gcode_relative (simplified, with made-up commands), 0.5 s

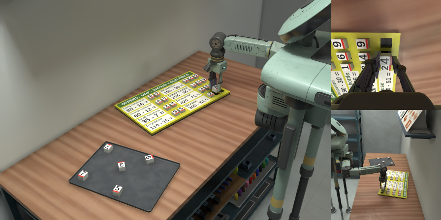R 664 -281 63, 0 0 -100, -99 17 0, 30. Base. Camera -209 1060 1025, 55 -61 -57, -75 -65 -4

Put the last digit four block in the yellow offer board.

G91 G1 X-0.2 Y-0.5 Z-11.9 A0.0 B0.0 C0.0 S24.8
